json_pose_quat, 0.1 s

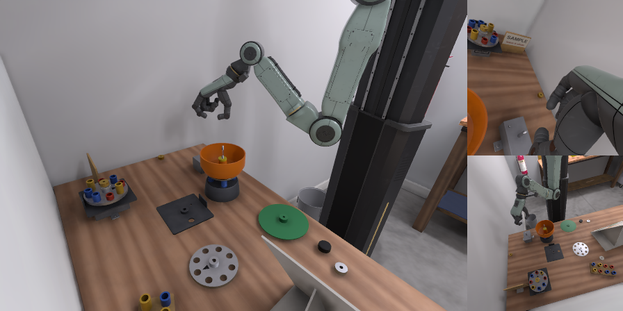R 432 -234 1078, 2 -1 -100, 87 -49 2, 21, tips 22 28 129, 23 84 130, 8 53 90, -13 48 79. Base. Camera 667 592 1401, -32 -82 -48, -94 35 3
{"arm": {"position": [0.432, -0.234, 1.078], "rotation": [0.009, 0.864, 0.504, 0.004], "gripper": 0.021, "thumb": [0.022, 0.028, 0.129], "index": [0.023, 0.084, 0.130], "middle": [0.008, 0.053, 0.090], "ring": [-0.013, 0.048, 0.079]}, "base": [0.000, 0.000, 0.000]}

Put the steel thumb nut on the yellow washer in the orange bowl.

{"arm": {"position": [0.433, -0.233, 1.078], "rotation": [0.009, 0.861, 0.508, 0.004], "thumb": [0.023, 0.028, 0.129], "index": [0.023, 0.085, 0.130]}, "base": [-0.003, 0.000, -0.002]}
